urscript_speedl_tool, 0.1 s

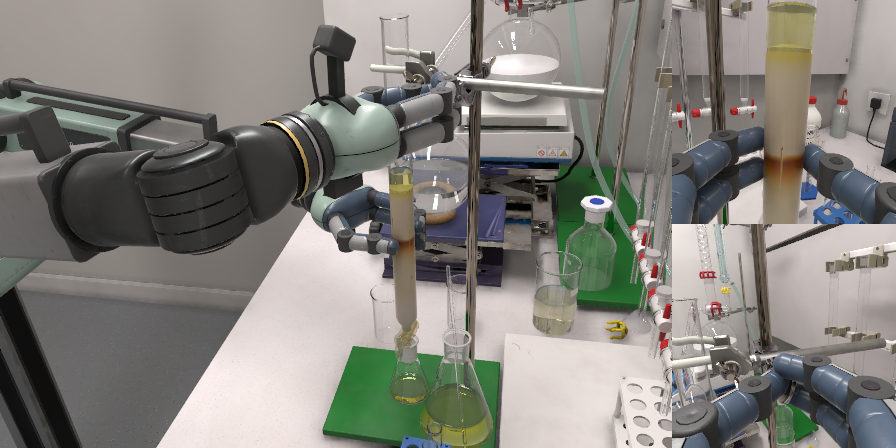R 72 168 524, 72 0 69, 69 -1 -72, 0, tips 0 -5 145, 12 1 144, -12 7 147. L 43 362 610, 57 0 -82, -82 0 -57, 21, tips 0 19 145, 12 -19 146, -12 -19 146. Camera 607, -4 48 88, 100 9 0

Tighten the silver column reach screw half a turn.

speedl(in_tool([0.001, 0.010, 0.000, 0.01, -0.01, 1.75]), a=5) # right
rq_move(255) # right
set_thumb([0.000, 0.000, 0.000]) # right
set_index([0.000, 0.000, 0.000]) # right
set_middle([0.000, 0.000, 0.000]) # right
speedl(in_tool([0.000, 0.000, 0.000, 0.00, 0.00, 0.00]), a=5) # left
rq_move(242) # left
set_thumb([0.000, 0.000, 0.000]) # left
set_index([0.000, 0.000, 0.000]) # left
set_middle([0.000, 0.000, 0.000]) # left
